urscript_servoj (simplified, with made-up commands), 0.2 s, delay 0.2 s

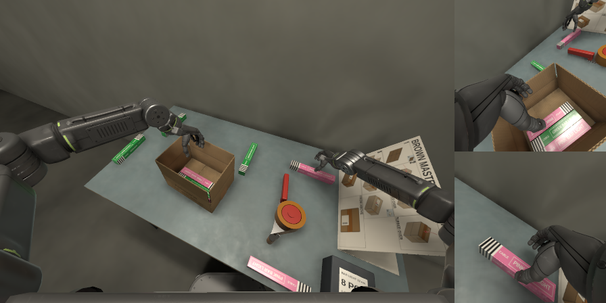R joints 47 60 -74 75 46 -29 64, 578 -409 83, 11 21 -97, 92 -38 2, 56, tips 13 5 105, 18 73 105, 3 73 105, -10 74 102, -23 76 91. L joints 80 45 -90 95 89 -54 16, 532 118 237, -28 -9 -95, -78 60 17, 56, tips 13 -5 105, 18 -73 105, 3 -74 105, -11 -74 102, -23 -75 92. Torso joints 799. Base. Head 0 50. Camera 131 -1 705, 64 0 -77, 0 -100 0
right: servoj([0.8249, 1.0507, -1.2883, 1.3162, 0.8070, -0.5061, 1.1112])
right: rq_move(79)
right: set_thumb([0.013, 0.005, 0.105])
right: set_index([0.018, 0.073, 0.105])
right: set_middle([0.003, 0.073, 0.105])
right: set_ring([-0.010, 0.074, 0.102])
right: set_little([-0.023, 0.076, 0.091])
left: servoj([1.4011, 0.7897, -1.5787, 1.6598, 1.5522, -0.9397, 0.2813])
left: rq_move(79)
left: set_thumb([0.013, -0.005, 0.105])
left: set_index([0.018, -0.073, 0.105])
left: set_middle([0.003, -0.074, 0.105])
left: set_ring([-0.011, -0.074, 0.102])
left: set_little([-0.023, -0.075, 0.092])
set_torso([0.799])
set_base([0.000, 0.000, 0.0000])
set_head([-0.0010, 0.8711])

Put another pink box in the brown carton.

right: servoj([0.8135, 1.0319, -1.2893, 1.2875, 0.7991, -0.4880, 1.1119])
right: rq_move(78)
right: set_middle([0.004, 0.073, 0.105])
right: set_little([-0.023, 0.075, 0.091])
left: rq_move(80)
left: set_index([0.018, -0.074, 0.105])
left: set_ring([-0.010, -0.074, 0.102])
set_base([0.000, 0.000, 0.0001])
